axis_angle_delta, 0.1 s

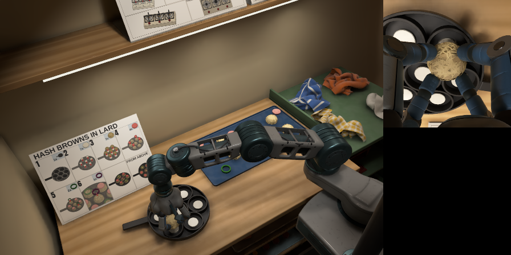R 380 547 78, 0 0 -100, 71 71 0, 43, tips 0 -31 157, 31 0 156, 0 30 157, -30 0 157. Base. Camera -227 685 1024, 69 -29 -66, -47 -88 -9

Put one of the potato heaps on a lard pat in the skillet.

position: -0.2 0.2 -1.9; gripper: 2.8; thumb: 0.0 0.7 -0.3; index: -1.1 0.0 -0.4; middle: 0.0 -1.2 -0.5; ring: 1.0 0.0 -0.4
base: 0.0 0.0 0.0
